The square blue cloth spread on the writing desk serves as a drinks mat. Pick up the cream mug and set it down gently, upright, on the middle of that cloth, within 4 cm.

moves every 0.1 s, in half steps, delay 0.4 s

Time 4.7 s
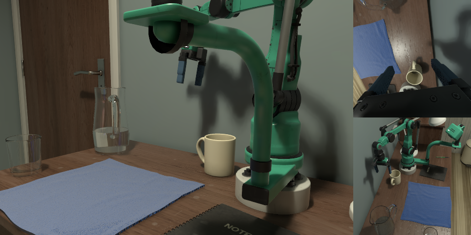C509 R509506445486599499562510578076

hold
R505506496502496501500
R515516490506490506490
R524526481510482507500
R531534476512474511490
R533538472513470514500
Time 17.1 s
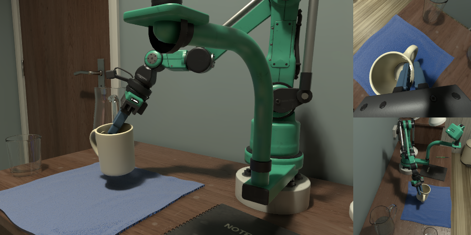C509 R462532402444583497479490597008

R485512490491498513500
R492506494
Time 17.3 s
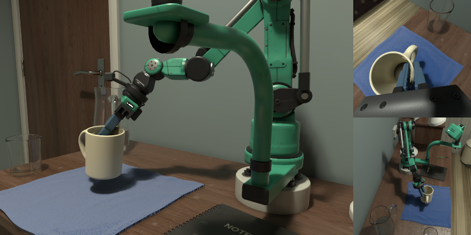C509 R457533399435575489478495597008

hold
hold
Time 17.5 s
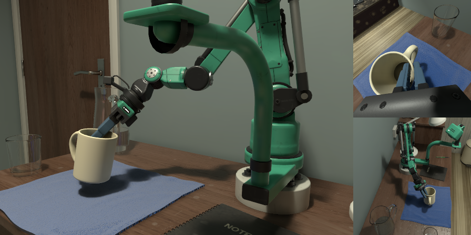C509 R454535397429568482476500597008

hold
R504502502502500492500
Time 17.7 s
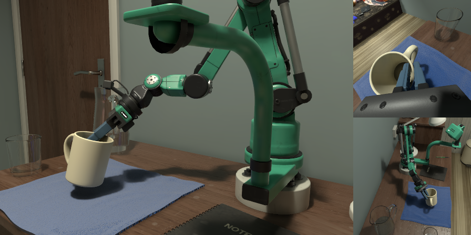C509 R452536396426564480475502597008

R505506503504500484500
R507508504507500479500
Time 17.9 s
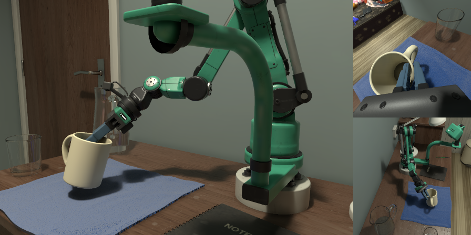C509 R452536395425563479475502597008

R506508506508500477500
R504510505507500479500
R504512505505500482500
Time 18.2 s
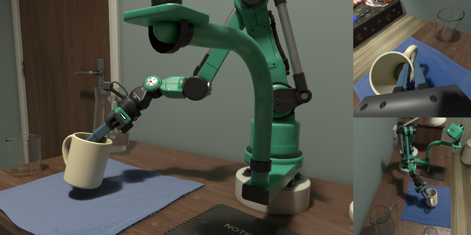C509 R452537396427565480475502597008

R504514502504500488500
R502514501502500492500
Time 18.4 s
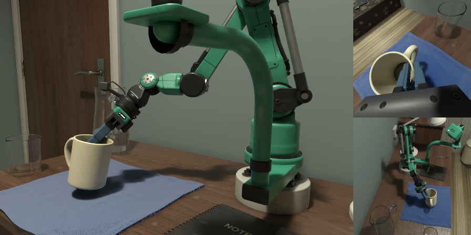C509 R453538396432571481475502597008

R502512501
R502510501
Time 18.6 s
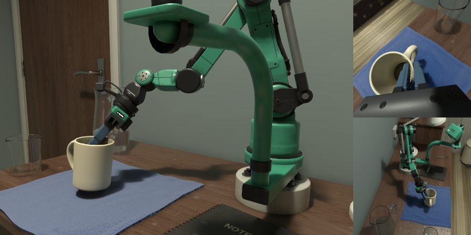C509 R453539397438577484475501597008

hold
R500502500
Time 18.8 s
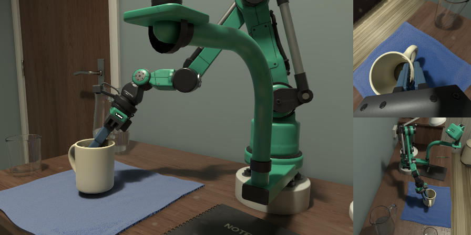C509 R454540397442580485475500597008

hold
hold
